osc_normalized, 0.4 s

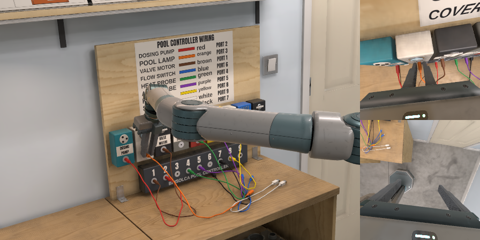R 424 -377 560, 0 0 -100, 0 -100 0, 128. L 817 458 182, 41 0 -91, 0 -100 0, 20. Base. Camera -644 1184 783, 82 -49 -29, -53 -85 -5

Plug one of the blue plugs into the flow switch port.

[-0.002, 0.001, 0.001, 0.000, 0.000, 0.000, -1.00, -0.131, -0.123, 0.211, -0.009, -0.005, -0.068, 0.68, 0.000, 0.000, 0.000]
